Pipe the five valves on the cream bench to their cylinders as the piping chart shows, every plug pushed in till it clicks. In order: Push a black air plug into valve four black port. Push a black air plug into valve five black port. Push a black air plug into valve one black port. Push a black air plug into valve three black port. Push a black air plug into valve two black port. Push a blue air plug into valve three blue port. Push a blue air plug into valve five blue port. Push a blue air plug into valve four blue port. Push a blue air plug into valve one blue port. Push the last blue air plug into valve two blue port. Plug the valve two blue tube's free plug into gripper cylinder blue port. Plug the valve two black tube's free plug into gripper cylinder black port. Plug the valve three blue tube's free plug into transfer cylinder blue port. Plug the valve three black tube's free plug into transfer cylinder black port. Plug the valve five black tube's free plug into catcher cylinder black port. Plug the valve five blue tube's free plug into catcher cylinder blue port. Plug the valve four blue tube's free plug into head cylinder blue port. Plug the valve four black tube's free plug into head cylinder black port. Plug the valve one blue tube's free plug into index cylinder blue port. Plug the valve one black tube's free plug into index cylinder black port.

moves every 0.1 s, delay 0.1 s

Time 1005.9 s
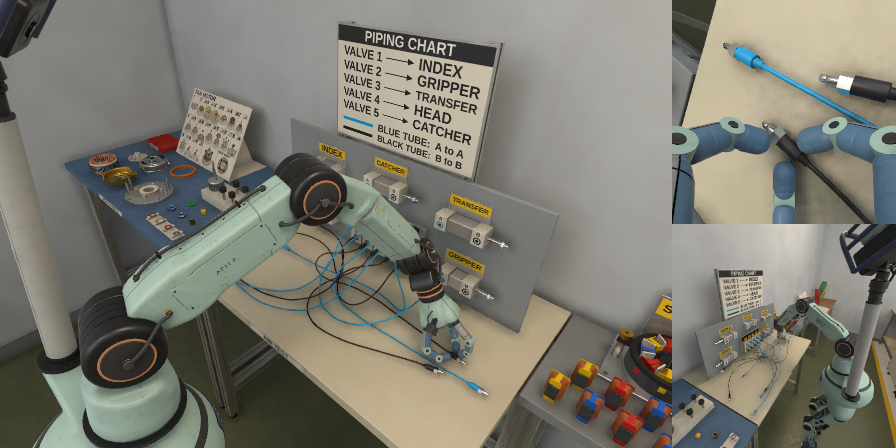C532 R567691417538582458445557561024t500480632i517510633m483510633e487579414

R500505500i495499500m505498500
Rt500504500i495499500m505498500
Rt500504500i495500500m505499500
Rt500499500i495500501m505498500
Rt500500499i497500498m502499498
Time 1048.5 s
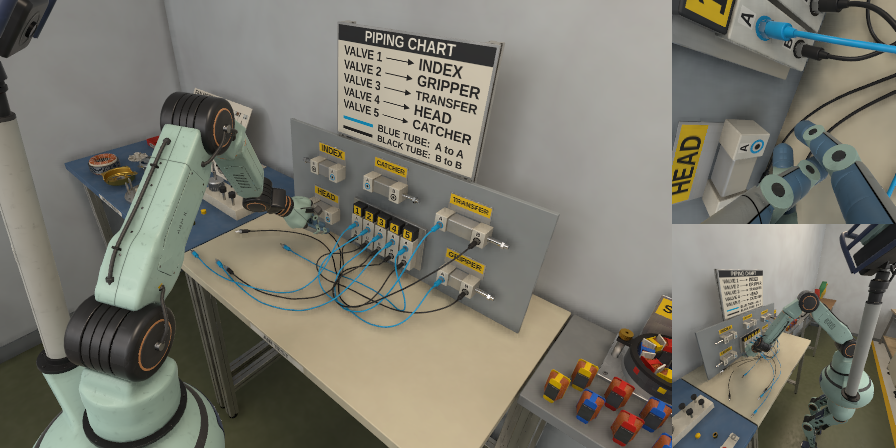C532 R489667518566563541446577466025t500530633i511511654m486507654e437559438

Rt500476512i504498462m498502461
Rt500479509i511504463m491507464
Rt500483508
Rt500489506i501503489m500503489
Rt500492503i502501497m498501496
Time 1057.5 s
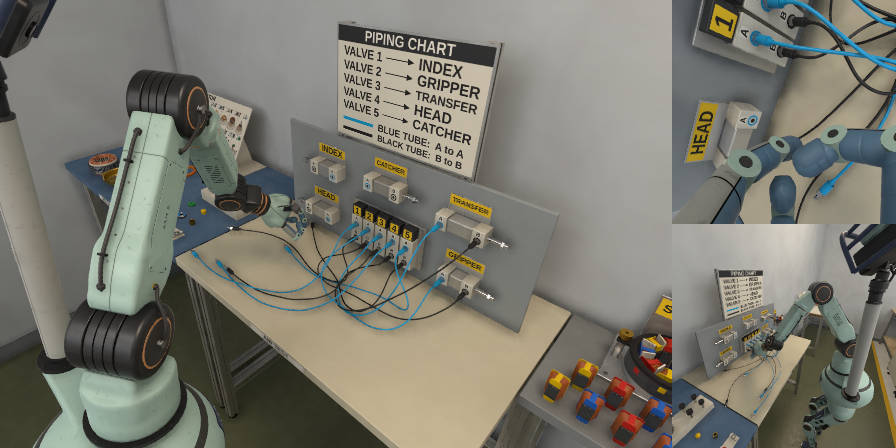C532 R477657505566562541447578467011t500506645i515508611m485508613e430547427

Rt500494502i501501498
Rm499501497
hold
hold
hold
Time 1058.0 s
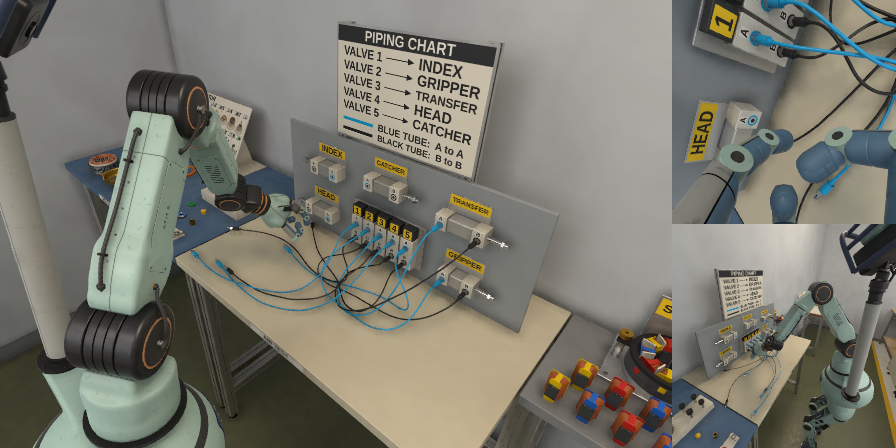C532 R477657505566562541447578467009t500500647i516509609m484509609e430547427

R499504510498500503500
R497509521496500507500
R495513529495500509500
R495515532494500510500
R496515533494499510500
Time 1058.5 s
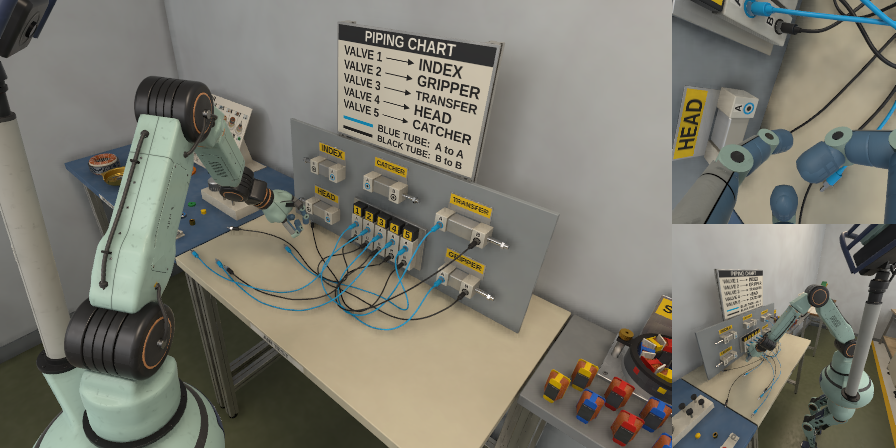C532 R475661514560571537439570463009t500500647i516510609m484509608e431551431

R498515530495499510500
R504518526495499510500
R511522523495499508500
R516528521497500505500
R519533520499500502500
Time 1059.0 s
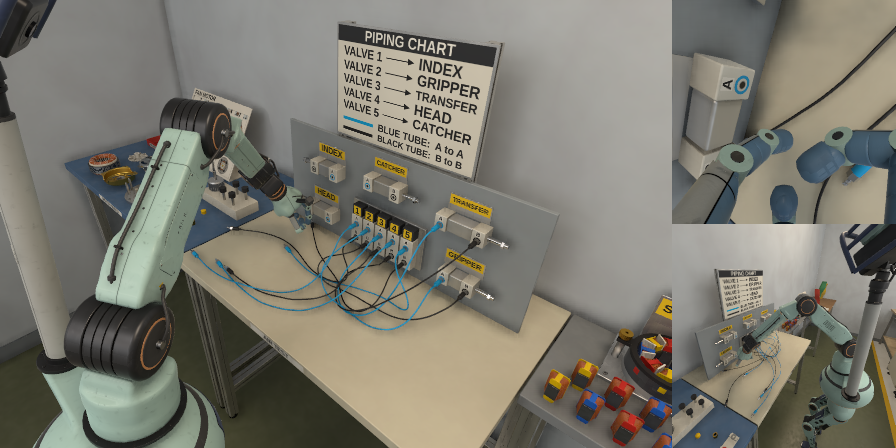C532 R477672528547584529429555456009t500500647i516510609m484509608e435563442

R517532517
R513527513
R508523508
R504520504
R501516501
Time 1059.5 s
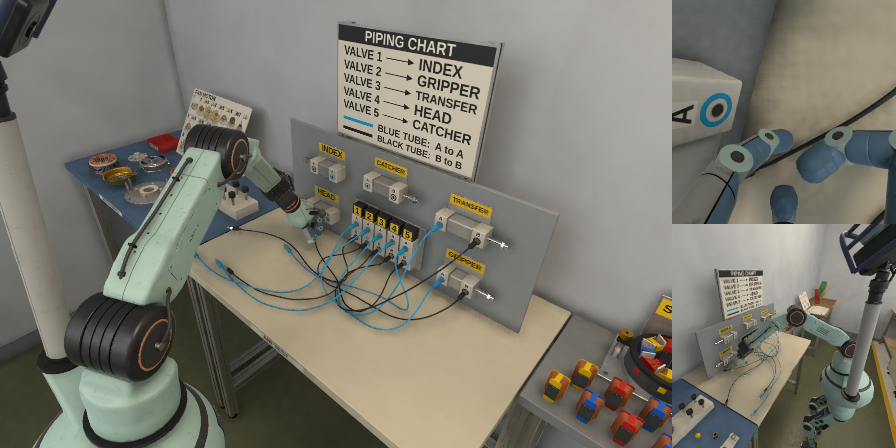C532 R484687535546584529429554455009t500500647i516510609m484509608e440579451

R498511497
R491505491
R485504485t500502499
R482504483
R482504484t500507497
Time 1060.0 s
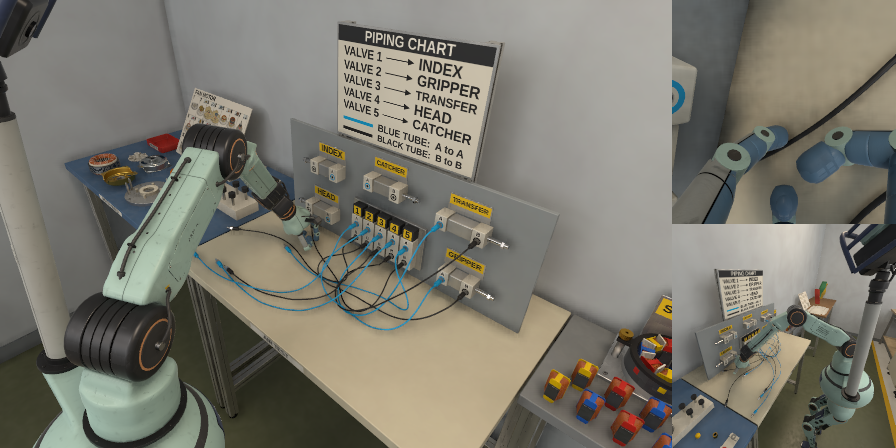C532 R480690531546584530429555456012t500495649i516510609m484509608e439579451

R481503492t500508496
R480503502t500509495
R480504511t500509495
R482504516t500508495
R483504518t500507496
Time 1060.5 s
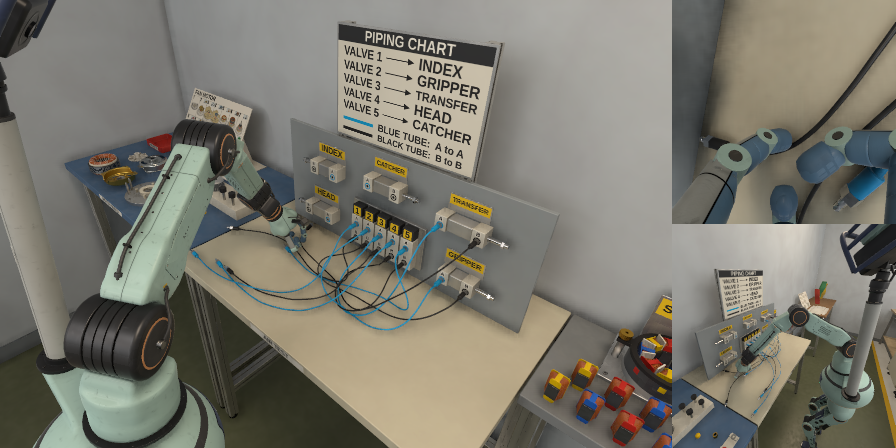C532 R470690532547583529429555456010t500499647i516510609m484509608e434576451

R483504519
R481504520
R482503519
R488497513t500503499
R495488504t500502500
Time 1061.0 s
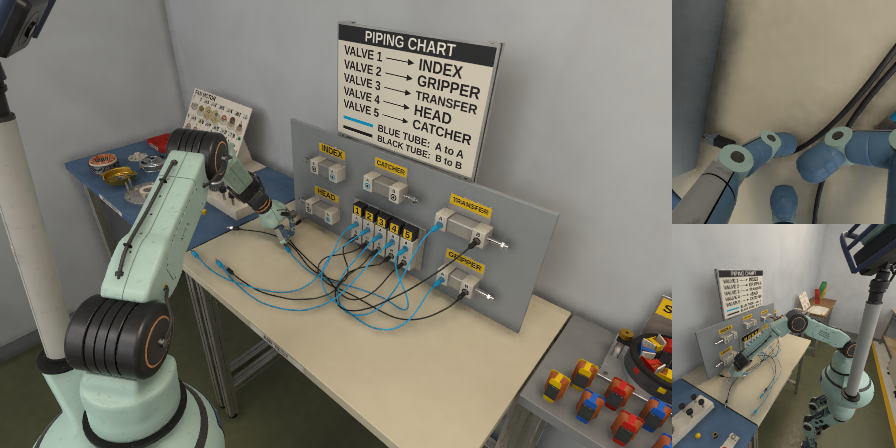C532 R461690541546584529429555455011t500503644i516510609m484509608e428582455

R493474494t500498502
R487464486t500496502
R484464483t500496502
R485470484
R485472484
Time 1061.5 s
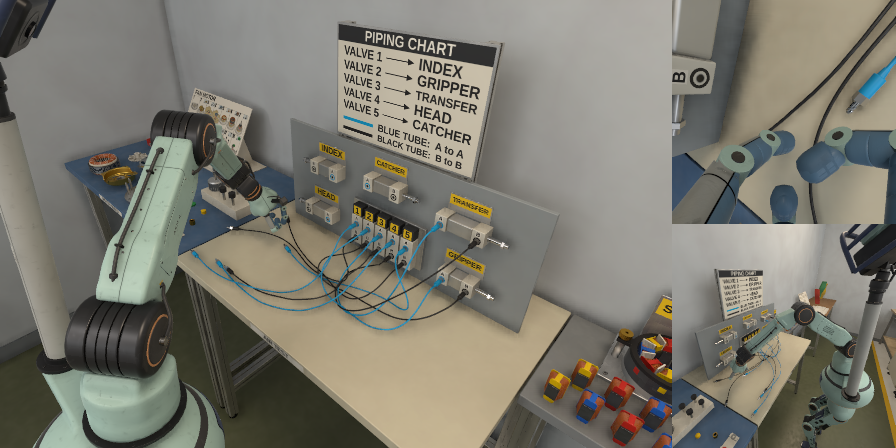C532 R455675536546584530429555456010t500501646i516510609m484509608e425571449

R485473485
R491483490
hold
R500500501
hold
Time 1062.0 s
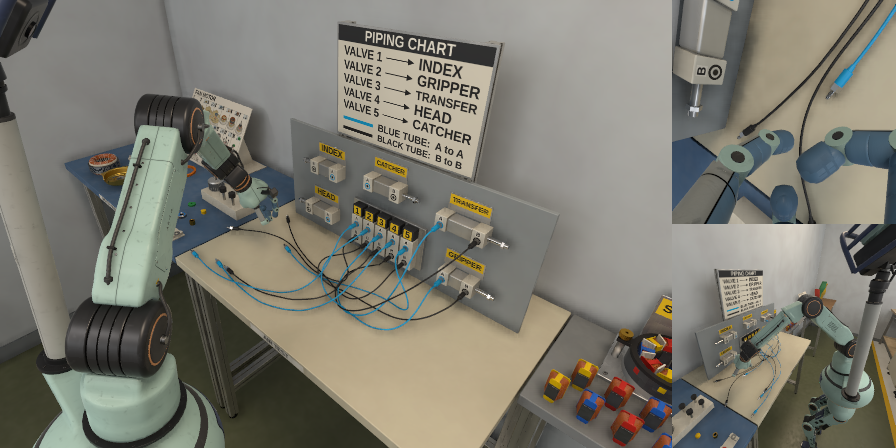C532 R451666531546584529429555455009t500501647i516510609m484509608e423561442

hold
hold
hold
hold
Rt500494502i501501505m499501505
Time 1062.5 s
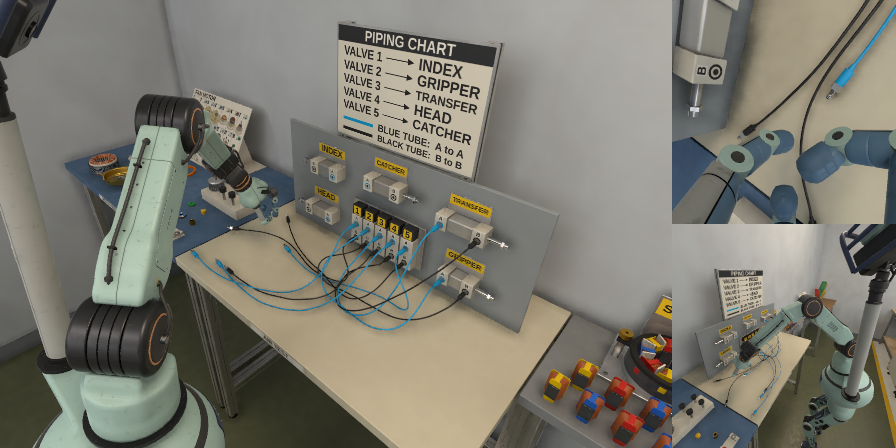C532 R451666531546584529429554455009t500501647i516510609m484509608e423562443

Rt500473508i510506523m490506523
Rt500450508i532518537m468518537
Rt500433500i546526532m454526532
Rt500443493i541523516m459524516
Rt500466491
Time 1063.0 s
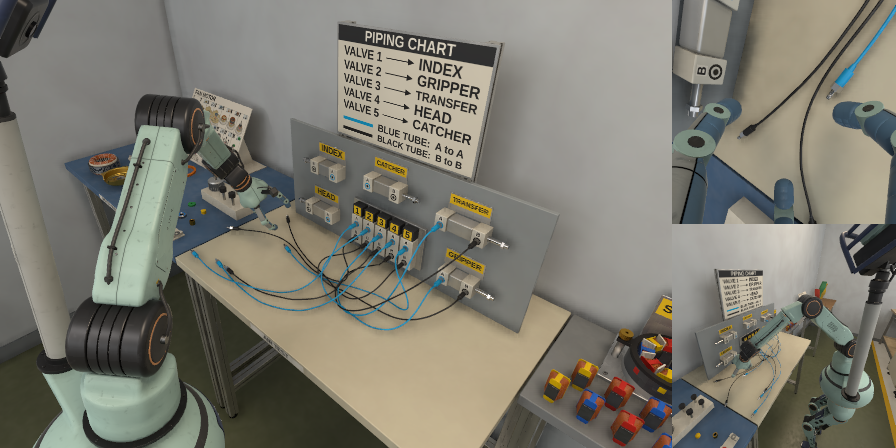C532 R451666531546584529429554455104t500441654i552530648m448530648e423562443

Ri512507498m488507498
hold
hold
hold
hold
hold
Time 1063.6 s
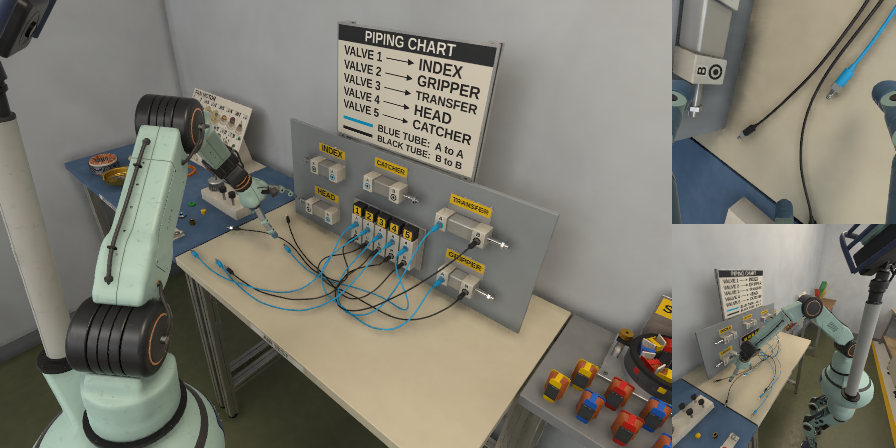C532 R451666531546584529429554455142t500418646i570541647m430541647e423562443

hold
hold
hold
hold
hold
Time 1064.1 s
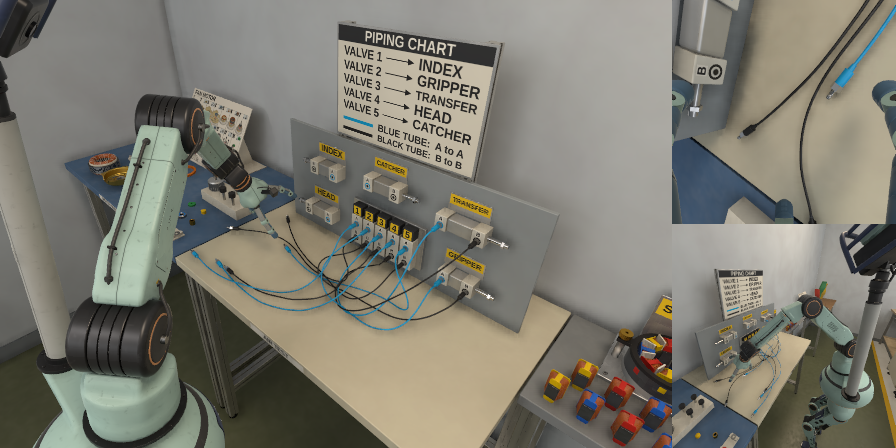C532 R451666531546584529429554455142t500418646i570541647m430541647e423562443

hold
hold
R497501499502506505500t500513500i490494500m510494500
R494503497505512510500
R493503497506514511500t500511500i491495500m509495500
R493503497505515511500t500507500i491495499m509495499
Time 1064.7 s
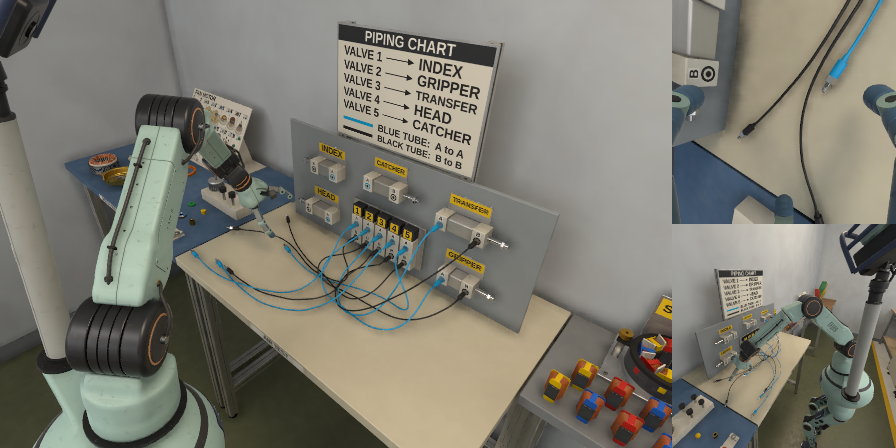C532 R449667531543586528422551464128t500428647i562536647m438536647e423561442

R493503497505515511500t500505500i491495499m509495499
R493504498505515511500t500505500i491495500m509494500
R494504498505515510500t500505500i490494500m511494500
R494505499504515510500t500507500i489494500m511494500
R494505501504515511500t500508500i490494500m510494500
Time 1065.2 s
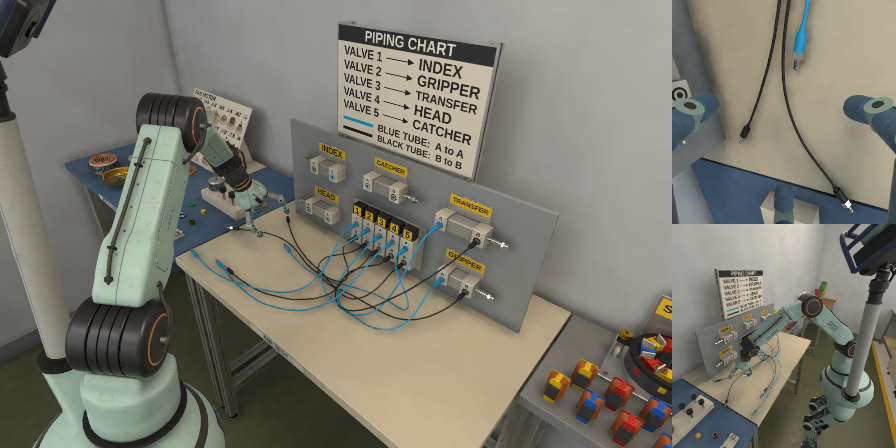C532 R445669529533591526407536493102t500437647i550529647m450528647e424561442

R496506503505515511500t500509500i490494497m510494496
R499506504505515510500t500508500i490494493m510494493
R501505505504515509500t500508500i490494490m512493488
R502504507505516509500t500509499i489494489m511494490
R503503507505516510500t500512493i490494492m510494493
